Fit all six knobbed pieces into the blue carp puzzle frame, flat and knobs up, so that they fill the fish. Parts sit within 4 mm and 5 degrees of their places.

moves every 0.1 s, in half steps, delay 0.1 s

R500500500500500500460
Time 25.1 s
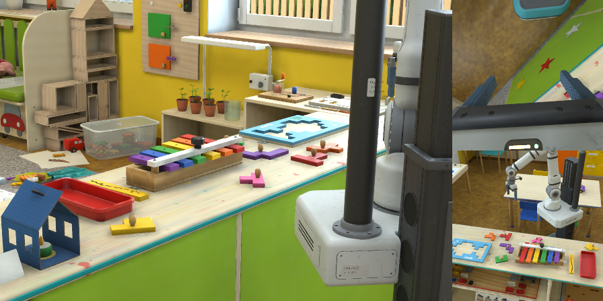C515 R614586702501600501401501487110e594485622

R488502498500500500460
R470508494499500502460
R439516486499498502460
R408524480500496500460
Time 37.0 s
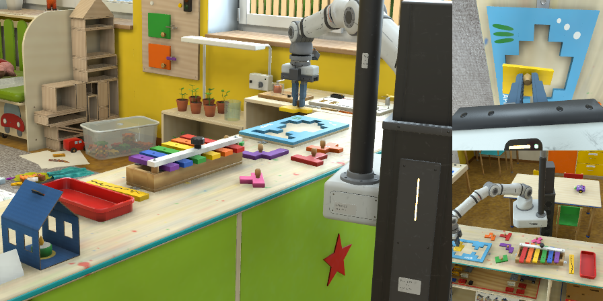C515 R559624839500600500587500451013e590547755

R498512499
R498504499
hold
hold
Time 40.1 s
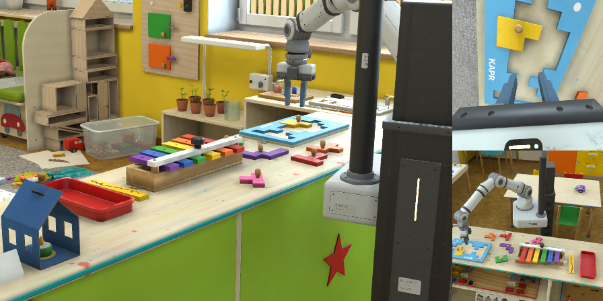C515 R552618818500600500593500463036e589524740

R467500371498480499500
R465500370498480499500
R465498370498480499500
R465498370500478500500
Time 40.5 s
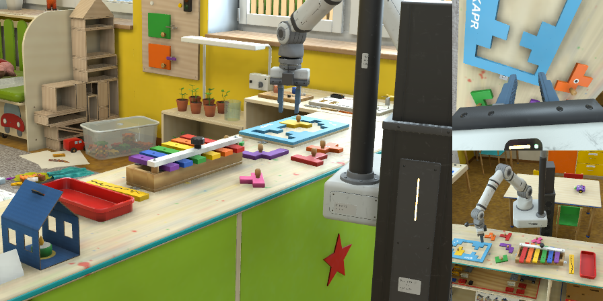C515 R545617792500600500597500476036e587510724

R467500371500478500500
R467500371498478499500
R464498372497478501500
R464498372497478501500
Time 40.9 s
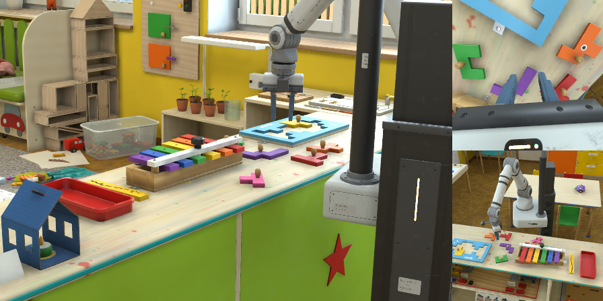C515 R538617765500600501600500492036e586502710

R465498370498480499500
R465500370498480499500
R464500372500480500500
R466500373500480500500
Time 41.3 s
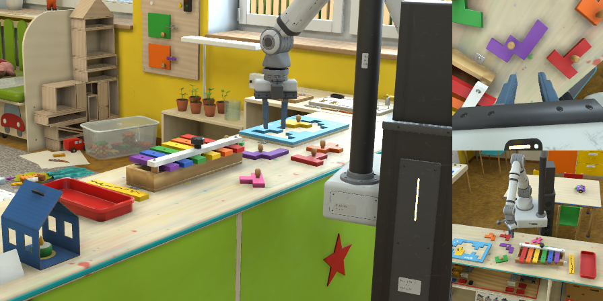C515 R531617739500600500600500507036e585497697

R464500372498480499500
R464500372497482501500
R463506374497484501500
R468524386500486500500
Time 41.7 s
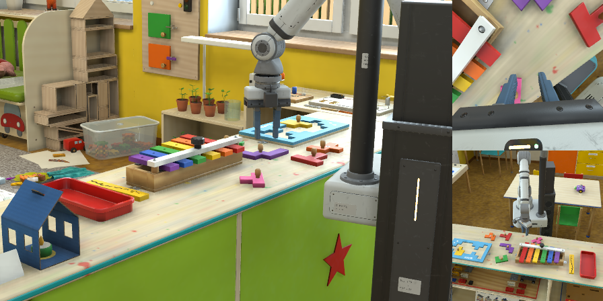C515 R523618710500600500598500522036e583494683

R472544405500488500500
R483548442498492499500
R494540475497496501500
R497522495
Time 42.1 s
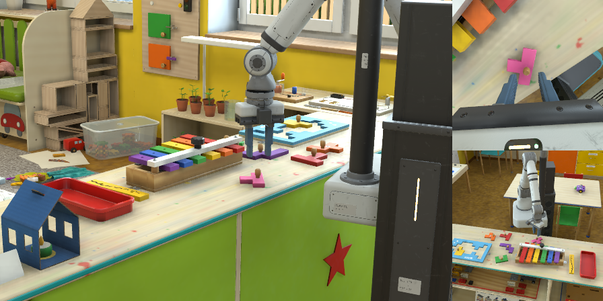C515 R519624694500600501596499529036e578496679

hold
hold
hold
R499500502
hold
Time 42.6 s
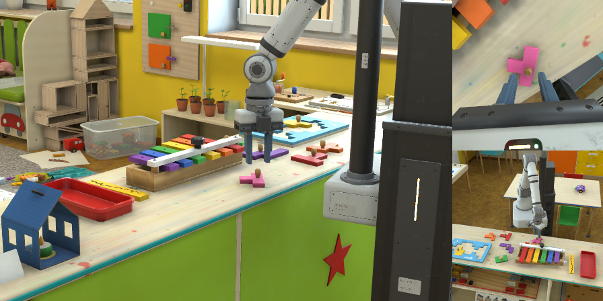C515 R518627693500600500596500529036e576497679

R500504500500500500494
R503514499
R503526499
R500536500
R500536500
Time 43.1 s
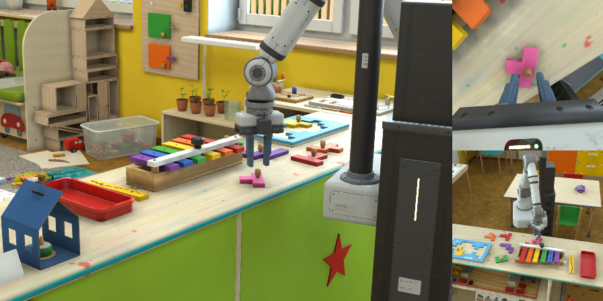C515 R519631693500600500596500529030e572499680

R500528500
R502516501500500500470
R500506500
hold
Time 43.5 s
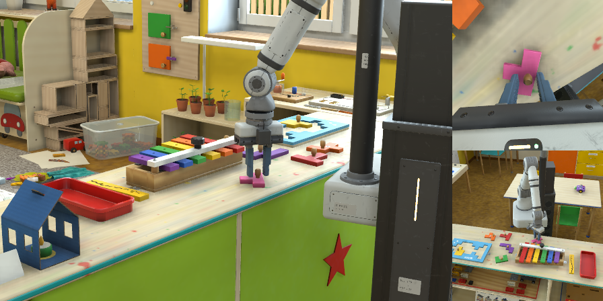C515 R518636693500600500596500529030e569501680

hold
hold
hold
R500490500
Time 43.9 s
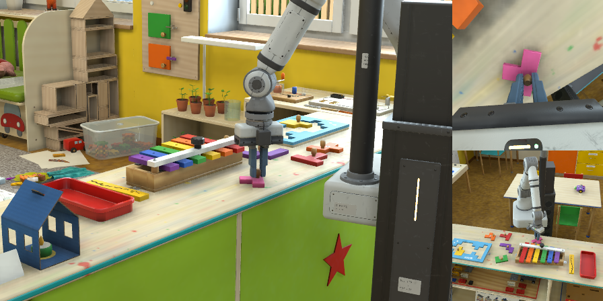C515 R518636693500600500596500529013e569501680

R500474500
R500442500
R500408500
R501384504500502500500
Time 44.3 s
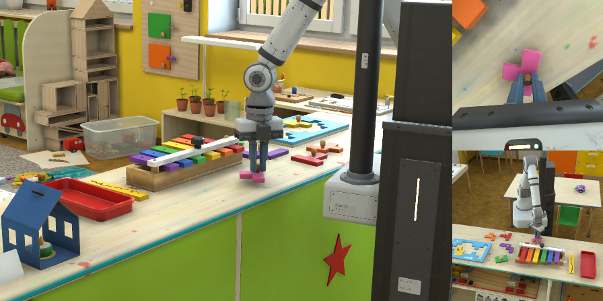C515 R518628693500600500596500529013e577496679

R503378511500506500500
R508400540501520498500
R517442583501540498500
R524478618499556497500
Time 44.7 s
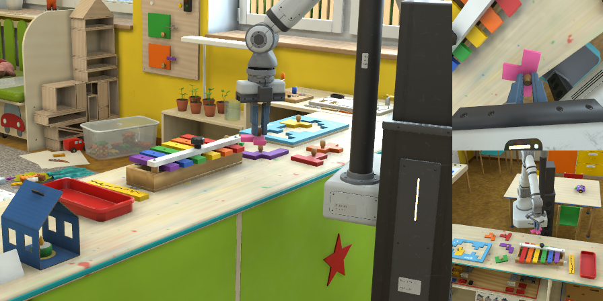C515 R519608696499600500597501523013e589491677

R527496629500566500500
R527500629502572501500
R529502630503578499500
R528502631501582498500
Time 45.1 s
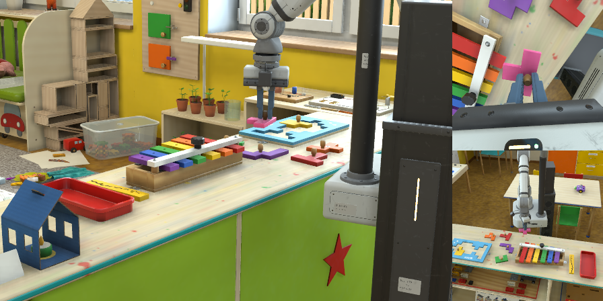C515 R524605720500600500598500480013e590492685

R528502631501584498500
R527502629503586499500
R527504629503588499500
R527504629503588499500
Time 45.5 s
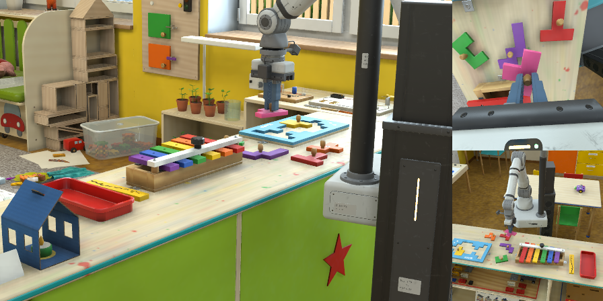C515 R530605747500600499570499429013e589495697

R528506631500586500500
R527512629502582501500
R528524627503578499500
R525544616501572498500
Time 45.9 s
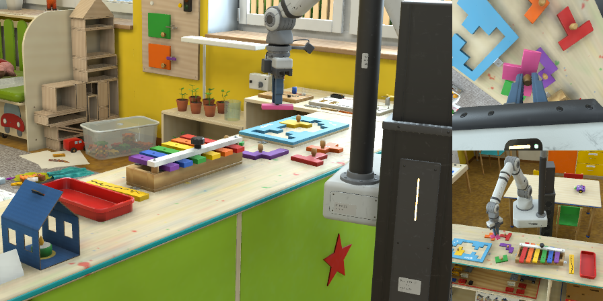C515 R536606773500600499517499402013e587502711

R521570602500568500500
R515586575502556501500
R507586542503542499500
R503568516503526499500
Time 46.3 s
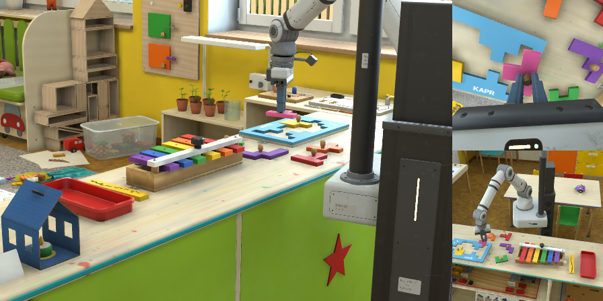C515 R541618794500600499470499405013e584514727

R499544502
R500522500
hold
hold
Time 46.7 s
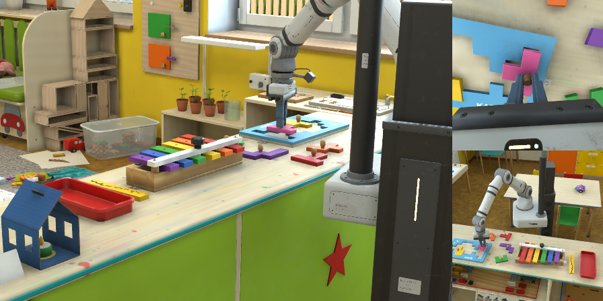C515 R541628796500600500459500409013e582519731

hold
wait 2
R500504500
R500508500
R500512500
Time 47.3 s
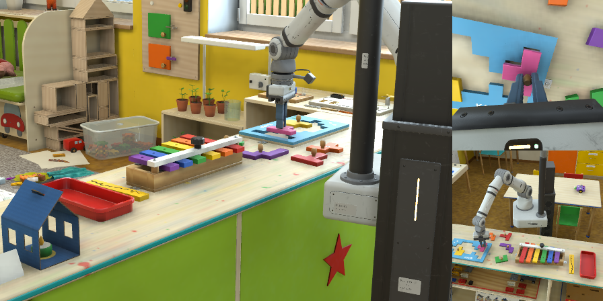C515 R541629796500600500460500409013e582519731

R500512500
R501514498
R500516500
R500514500
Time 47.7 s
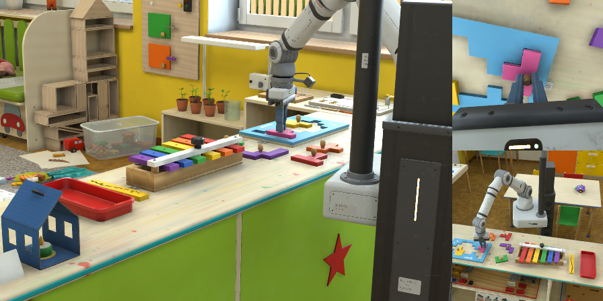C515 R541632796500600500460500409013e582520732

R500510500
hold
R500502500
hold
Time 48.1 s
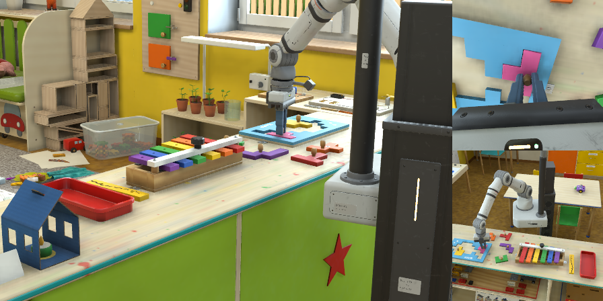C515 R541634796500600500460500409013e581521733

hold
R500500500500500500512
hold
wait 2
R500500500
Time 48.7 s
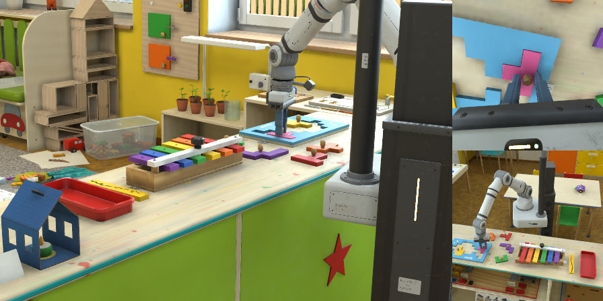C515 R541634796500600500460500409025e581521733

hold
R500498500500500500511
R500484500
R497466495
R488446473500502500500
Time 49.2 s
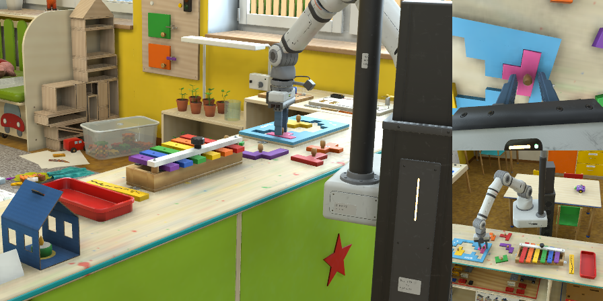C515 R541633796500600500460500409036e581520732

R478442446498506499500
R464458417500510500500
R457482395500512500500
R452496383500512500500
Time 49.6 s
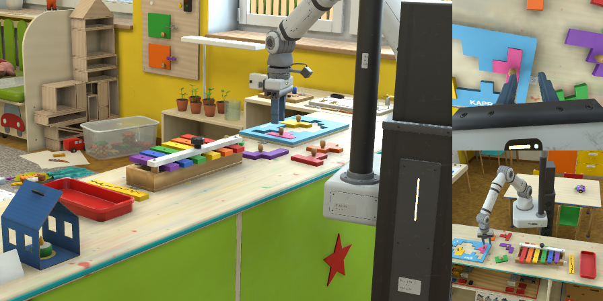C515 R537623787500600500456500410036e582513724

R452500383498512499500
R456508391498512499500
R460516405500510500500
R473524436500506500500
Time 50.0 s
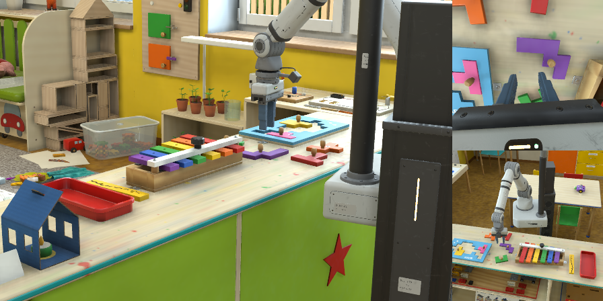C515 R526624761500600500448500415036e577506710

R488526467498504499500
R497518491
hold
hold
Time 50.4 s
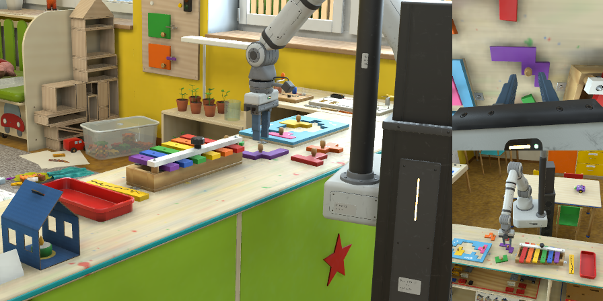C515 R523628754501600500446500416036e575507709

hold
R500520500500500500494
R498536499
R498544499
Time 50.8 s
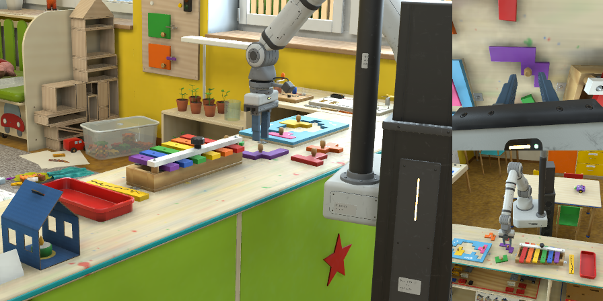C515 R523629754500600500446500416036e574508709

R500534500500500500470
R500520500
hold
hold
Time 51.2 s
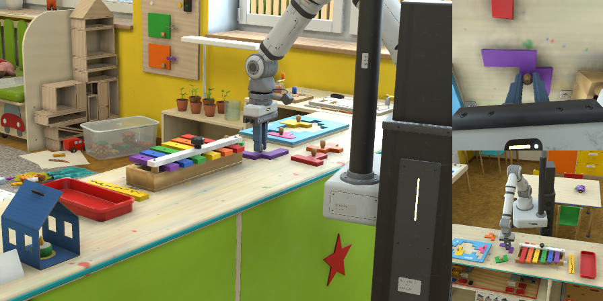C515 R523636754501600500446500416015e572511712

R500498500
R500486500499500502500
R501468503
R505442523
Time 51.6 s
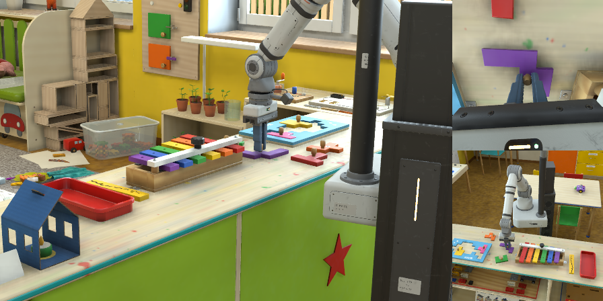C515 R523635754500600500446500416013e572510712

R509424549
R515434581
R520456606
R522482619
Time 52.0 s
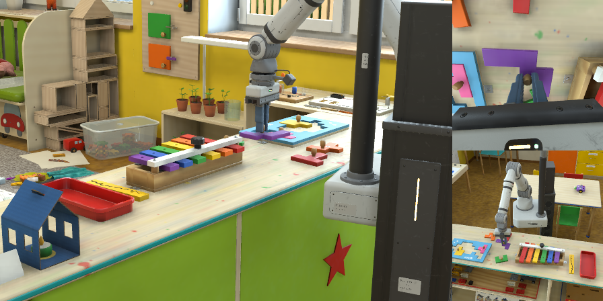C515 R525622763500600500446500416014e577507712

R523492621
R523498621
R523500621502502501500
R523506621
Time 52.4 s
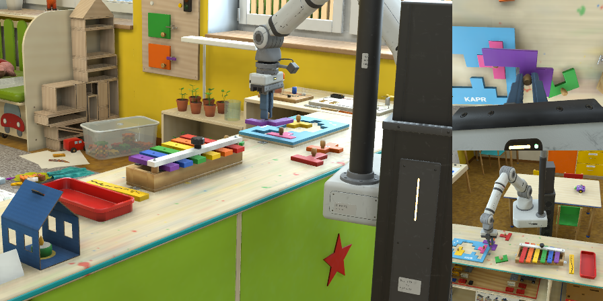C515 R530619791500600499446499416014e579518728

R522514612
R515530581
R508542545
R503538516
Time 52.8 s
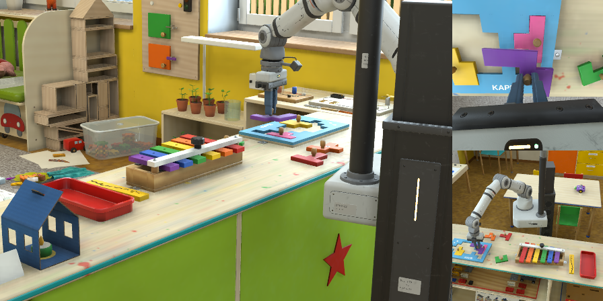C515 R534624810500600499445499417014e579530739

R501526504
R500512500
hold
hold
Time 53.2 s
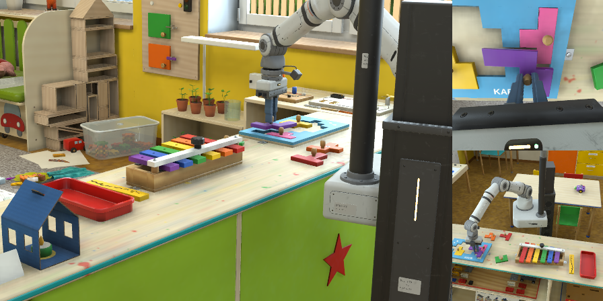C515 R534628812500600500445500417014e578531740

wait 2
R500502500501498498500
R500508500503496497500
R500512500
R501514498500498500500
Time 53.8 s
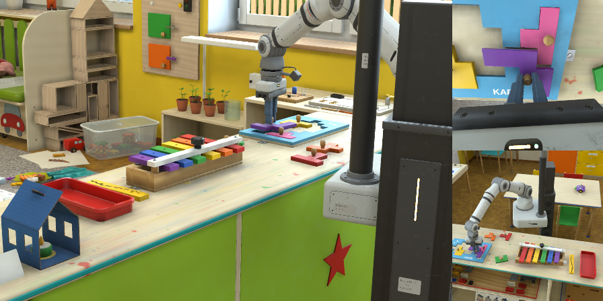C515 R534630812501600501446502416014e578532740

R500514500
R500516500
R500514500
R500510500
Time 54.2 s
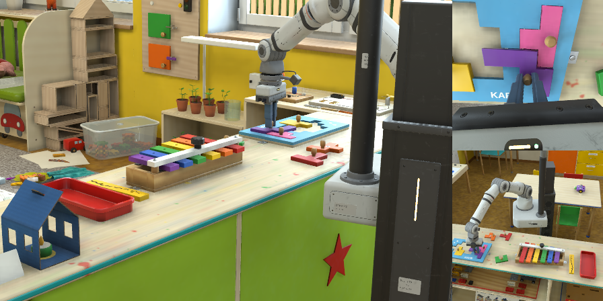C515 R534633812501600501447501415014e577533740

R500504500
hold
hold
R500500500500500500512
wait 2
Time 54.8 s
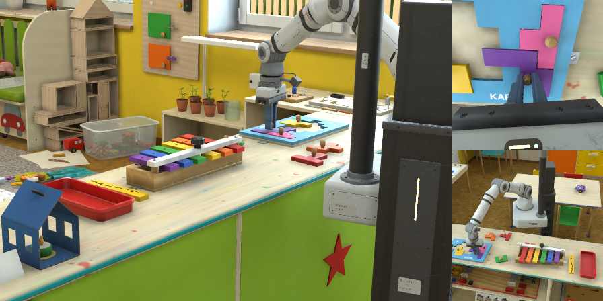C515 R534633812501600501447502415013e577533741

hold
hold
hold
R500490500500500500511
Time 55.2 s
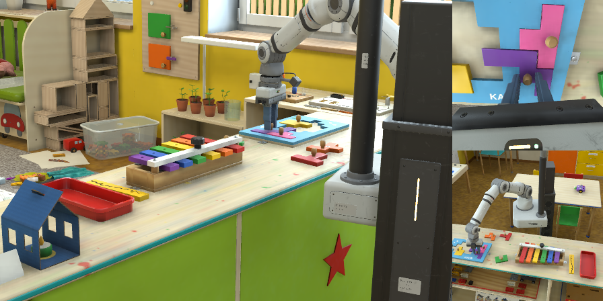C515 R534634812501600501447501415025e577534741

R500474500497500501500
R488454486
R466444463499500502500
R438452438
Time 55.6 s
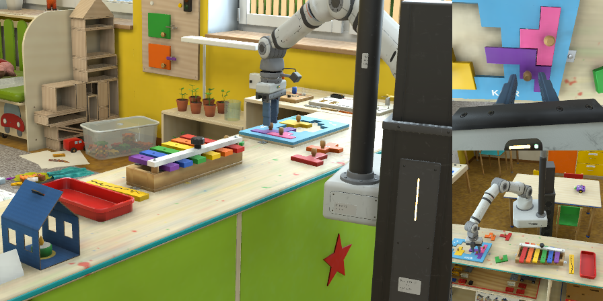C515 R534629811500600500447500415036e578531740

R419472419
R410492409
R407500406500502500500
R410504407
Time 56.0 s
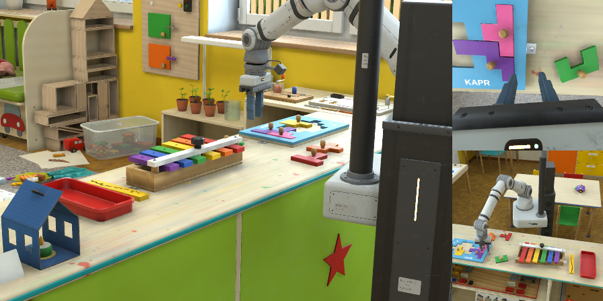C515 R519622796500600500447500415036e572525730

R417512414
R434520432
R461528460
R484524484
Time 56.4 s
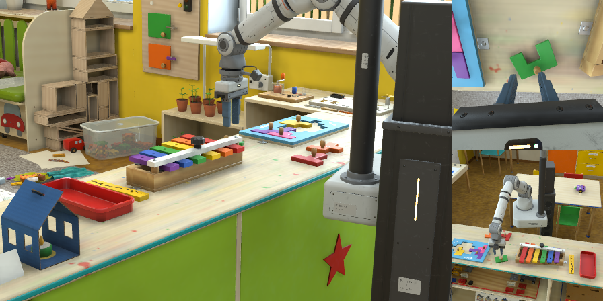C515 R501625778500600501446501416036e562526722

R497514497
hold
hold
hold
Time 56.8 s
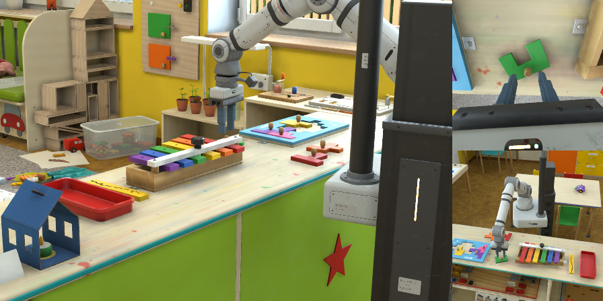C515 R500628777500600500446500416036e561527722

R500516500500500500494
R499534497
R499542497
R500534500500500500470
R500518500
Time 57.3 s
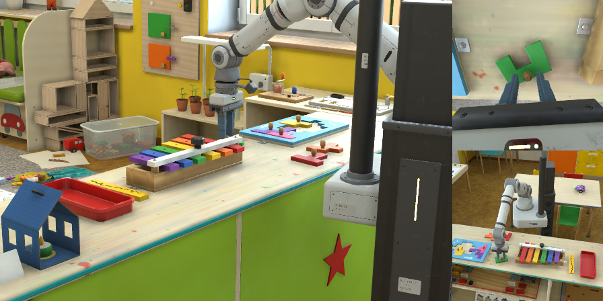C515 R500633777500600500446500416030e560529723

R500508500
hold
R500498500
R500484500500504500500
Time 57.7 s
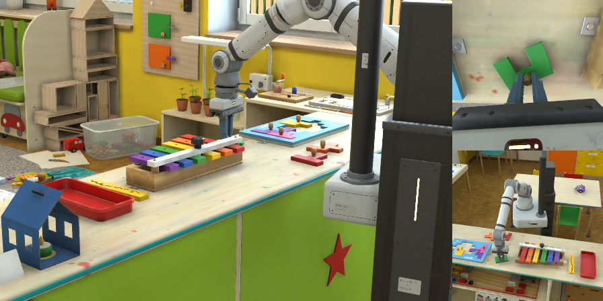C515 R500636777500600500446500416013e560530723

R503464503500512500500
R520436517500532500500
R539422534500554500500
R565432557500574500500
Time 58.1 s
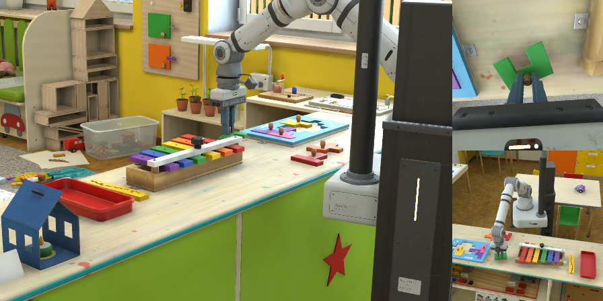C515 R502627779500600500434500425013e562527723

R582456571498586499500
R592480579498594499500
R594490579501598498500
R592498579501600498500
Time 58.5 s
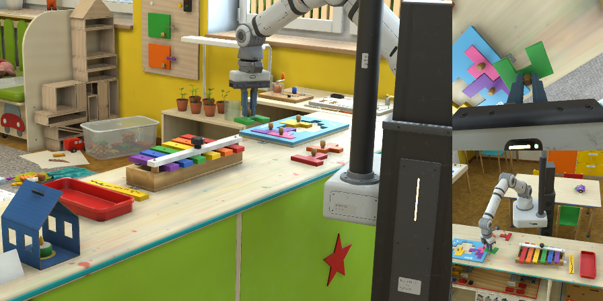C515 R521619795500600500401500486013e574522729

R592500579501600498500
R593502581501598498500
R593500581501596498500
R593506581500590500500
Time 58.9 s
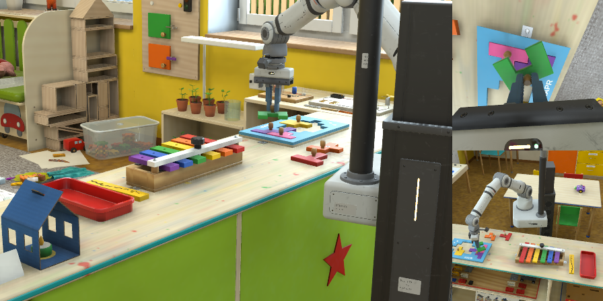C515 R538619809500600500411500545013e580524735

R591514576500582500500
R568530556501562498500
R541544535501542498500
R516542516503520499500
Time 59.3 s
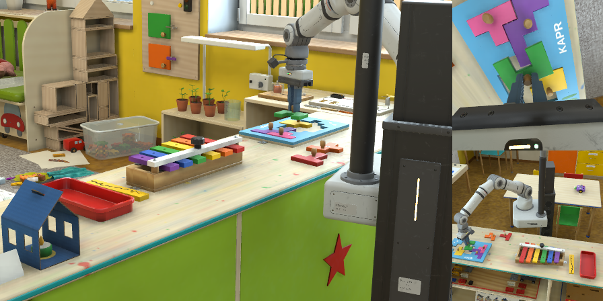C515 R554625823500600499447501585013e589531745

R505526504
R498512499
hold
hold
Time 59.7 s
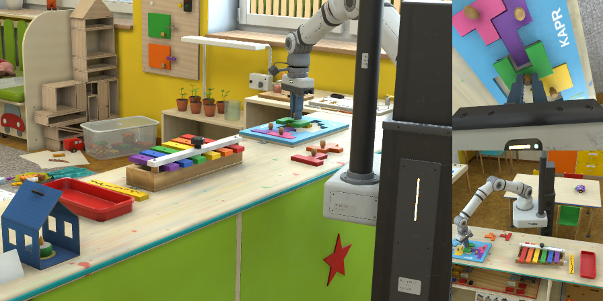C515 R555628824500600500450500586013e589533746

R501498498
hold
R500504500
R500510500
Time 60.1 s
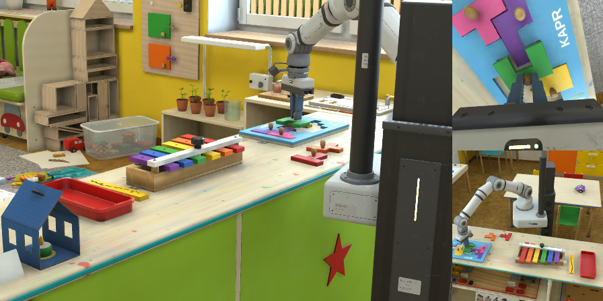C515 R555628824500600500449500586013e589533746

R500514500
R500512500
R500514500
R500514500
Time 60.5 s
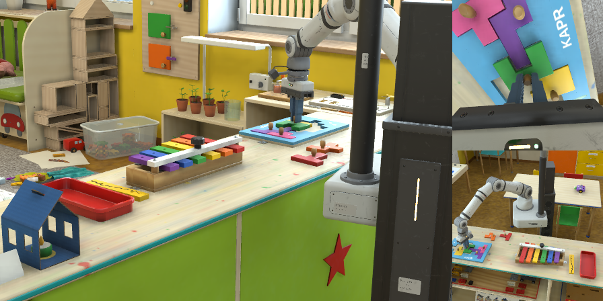C515 R555631824500600500449500586013e588534747

R501512498
R500512500
R500508500
hold
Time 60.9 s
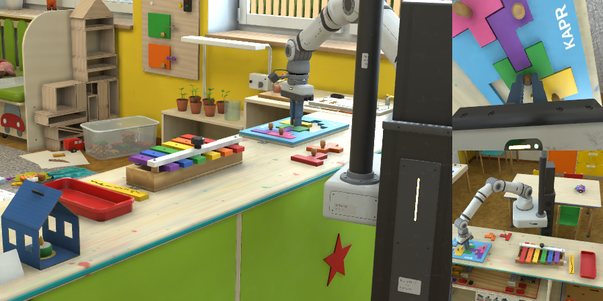C515 R555634824500600500449500586013e588535747

hold
R500500500500500500512
hold
hold
hold
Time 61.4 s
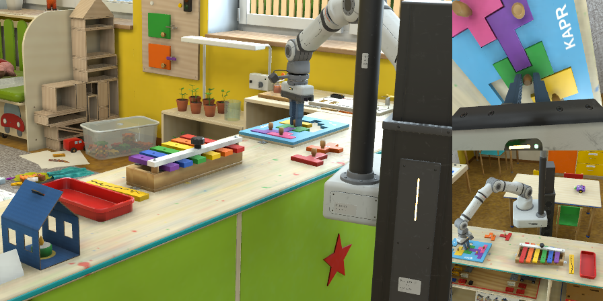C515 R555634824500600500449500586023e588535747

R500490500500500500511
R500476500
R500454487
R503434465500502500500
